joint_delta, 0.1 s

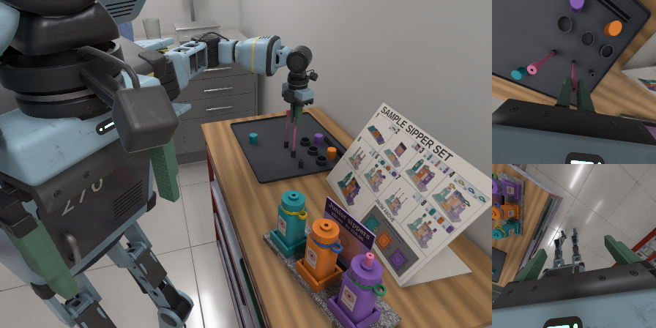R joints 132 36 -73 100 -62 116 -106, 395 -174 458, 0 0 -100, 0 -100 0, 110. L joints 116 109 -101 101 87 -88 51, 261 647 157, 1 0 -100, 86 -51 1, 12. Torso joints 474. Base. Camera 587 -290 658, -40 71 -57, 88 48 -2

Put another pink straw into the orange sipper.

R494501497502497497498500 L530500489500493477500488 T502 B500500500
